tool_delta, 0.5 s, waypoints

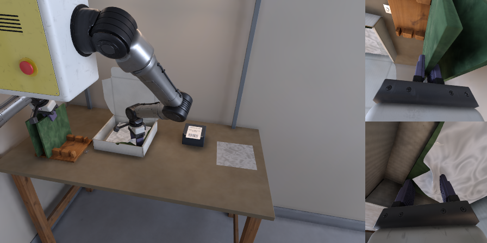R -205 755 1013, 0 100 0, -57 -1 82, 56. L -595 598 960, 5 94 34, -99 -1 17, 10. Base. Camera 792, 3 53 85, 100 -5 0

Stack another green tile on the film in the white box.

R482480428500500500500 L482500452501500500490
